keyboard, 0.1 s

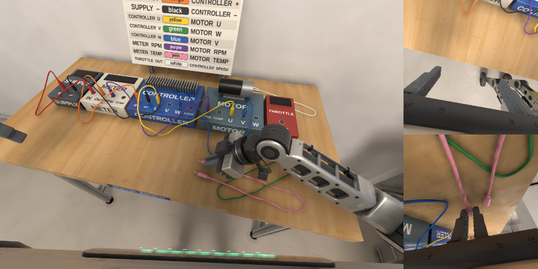R 21 449 221, -61 78 17, -28 -1 -96, 11. L -420 265 196, 4 98 19, 98 0 -18, 110. Base. Head 2 54. Camera 481, 0 81 58, 100 0 0

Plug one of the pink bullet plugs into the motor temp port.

R> r15 w2 q2 l2 x11
